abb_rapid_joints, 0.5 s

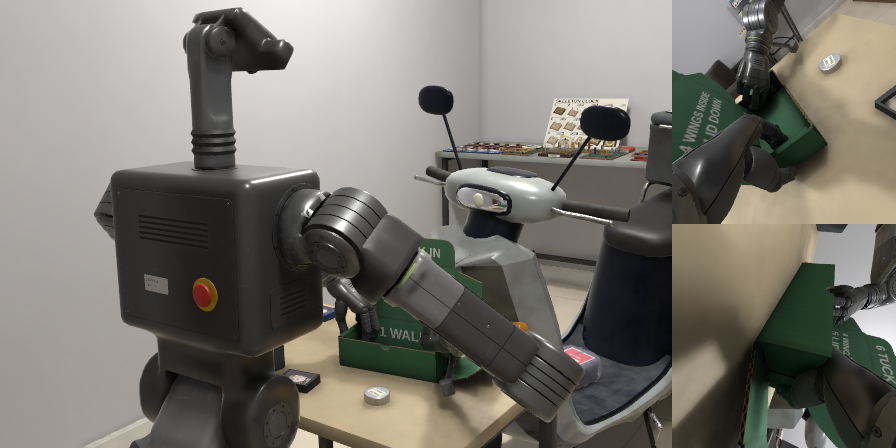R joints 30 46 -57 104 29 -20 -47, 510 -130 806, 85 0 -53, 1 100 1, 0, tips 11 39 124, 25 51 125, 8 51 124, -10 43 56, -22 42 51. L joints 52 34 -62 92 81 -63 -43, 448 67 812, 3 -1 -100, -7 100 -1, 20, tips 15 -28 124, 24 -63 125, 6 -63 125, -10 -40 59, -22 -40 57. Torso joints 294. Base. Camera -787 -795 1407, 79 58 -22, 58 -81 -4
T_ROB_R: MoveAbsJ [30.4,46.0,-56.8,104.5,28.5,-19.6,-47.5], vmax, fine, tool0;
T_ROB_R: g_MoveTo 0.0;
T_ROB_R: Set_thumb [10.7,38.8,123.8];
T_ROB_R: Set_index [24.9,50.9,124.8];
T_ROB_R: Set_middle [7.5,51.3,124.3];
T_ROB_R: Set_ring [-9.9,42.7,55.9];
T_ROB_R: Set_little [-22.3,41.6,50.7];
T_ROB_L: MoveAbsJ [51.7,34.0,-61.9,92.5,80.6,-63.1,-42.5], vmax, fine, tool0;
T_ROB_L: g_MoveTo 19.9;
T_ROB_L: Set_thumb [15.2,-28.3,124.5];
T_ROB_L: Set_index [23.9,-63.4,125.1];
T_ROB_L: Set_middle [5.9,-63.0,124.9];
T_ROB_L: Set_ring [-9.6,-40.5,58.6];
T_ROB_L: Set_little [-21.9,-39.7,57.3];
Set_torso [293.6];
Set_base [0.0,0.0,0.0];

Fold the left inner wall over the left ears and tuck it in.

T_ROB_R: MoveAbsJ [30.3,46.2,-56.6,105.1,28.4,-20.1,-47.2], vmax, fine, tool0;
T_ROB_R: g_MoveTo 9.1;
T_ROB_R: Set_thumb [11.9,32.9,123.9];
T_ROB_R: Set_index [22.7,60.3,125.0];
T_ROB_R: Set_middle [6.4,60.5,124.7];
T_ROB_R: Set_ring [-10.0,42.5,56.1];
T_ROB_R: Set_little [-22.3,40.6,51.6];
T_ROB_L: MoveAbsJ [51.2,33.2,-62.4,90.1,81.1,-63.3,-43.3], vmax, fine, tool0;
T_ROB_L: g_MoveTo 20.2;
T_ROB_L: Set_thumb [15.1,-28.8,124.7];
T_ROB_L: Set_index [23.9,-64.4,125.1];
T_ROB_L: Set_middle [6.0,-63.1,125.0];
T_ROB_L: Set_ring [-10.2,-40.4,74.7];
T_ROB_L: Set_little [-21.5,-38.6,59.7];
